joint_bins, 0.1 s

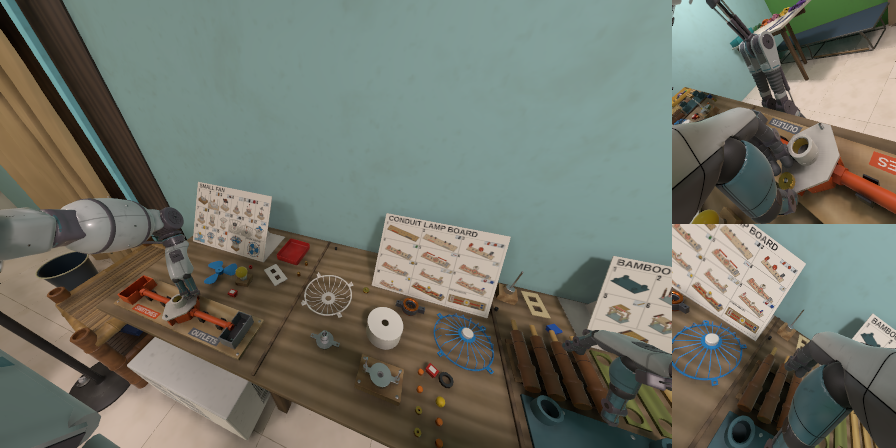R joints 27 90 -38 127 50 -50 53, 494 -430 991, -7 0 -100, 100 0 -7, 119, tips 21 -14 152, 30 130 154, 6 130 154. L joints 92 77 -118 68 129 -85 -143, 431 698 882, 1 0 -100, 53 85 0, 29, tips 21 -33 153, 34 -83 155, 9 -83 154. Torso joints 557. Base. Camera 125 29 1552, 76 27 -60, 34 -94 0

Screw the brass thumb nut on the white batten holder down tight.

128 129 128 129 127 128 129 255 128 128 128 128 128 128 128 128 128 128 137 128 132 144 146 156 62 128 128 128 128 128 128 128 128 128 128 128 128 128
